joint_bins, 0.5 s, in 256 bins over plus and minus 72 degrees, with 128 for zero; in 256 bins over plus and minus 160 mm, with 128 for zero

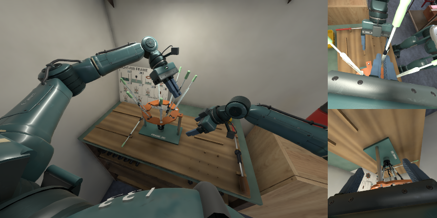R joints 75 32 -82 101 83 -57 -10, 479 7 934, 15 56 -82, -97 25 0, 95. L joints 93 39 -81 79 132 -85 110, 487 101 1089, -26 -65 -71, -93 37 -1, 8. Torso joints 391. Base. Head 19 40. Camera 110 28 1328, 72 25 -64, 33 -95 0

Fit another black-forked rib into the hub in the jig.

128 128 128 128 128 128 128 221 122 129 127 131 125 132 125 0 128 128 128 128 128 128
